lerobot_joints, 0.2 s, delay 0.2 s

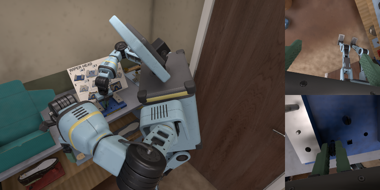R joints 113 39 -111 116 86 -73 126, 412 -167 920, 0 -1 -100, -76 -65 1, 13. L joints -4 123 38 114 123 -88 41, 384 340 1185, 0 0 -100, 0 -100 0, 110. Torso joints 471. Base. Camera 133 712 1770, 1 -77 -64, -100 -4 3
{"right_j1.pos": 112.8, "right_j2.pos": 39.4, "right_j3.pos": -110.8, "right_j4.pos": 115.7, "right_j5.pos": 85.6, "right_j6.pos": -72.9, "right_j7.pos": 125.8, "right_grip.pos": 11, "left_j1.pos": -3.8, "left_j2.pos": 123.1, "left_j3.pos": 38.4, "left_j4.pos": 113.9, "left_j5.pos": 122.9, "left_j6.pos": -88.4, "left_j7.pos": 40.5, "left_grip.pos": 100, "t1.pos": 471.0, "forward.pos": 0.0, "left.pos": 0.0, "turn_left.pos": 0.0}

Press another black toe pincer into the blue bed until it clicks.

{"right_j1.pos": 111.7, "right_j2.pos": 39.3, "right_j3.pos": -111.3, "right_j4.pos": 115.8, "right_j5.pos": 83.8, "right_j6.pos": -72.0, "right_j7.pos": 126.1, "right_grip.pos": 0, "left_j1.pos": -3.8, "left_j2.pos": 123.1, "left_j3.pos": 38.4, "left_j4.pos": 113.9, "left_j5.pos": 122.9, "left_j6.pos": -88.4, "left_j7.pos": 40.5, "left_grip.pos": 100, "t1.pos": 470.9, "forward.pos": 0.0, "left.pos": 0.1, "turn_left.pos": 0.0}
